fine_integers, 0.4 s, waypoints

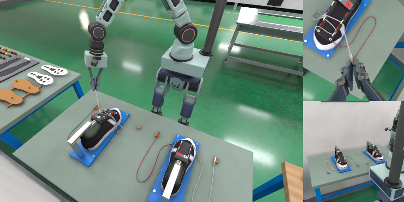R 468 -327 185, 28 -10 -95, 74 -61 28, 4. Base. Camera 892 206 698, -64 -30 -71, -44 90 2
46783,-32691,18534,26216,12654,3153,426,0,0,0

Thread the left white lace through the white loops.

40184,-36288,23352,29999,5594,1504,0,1,0,1
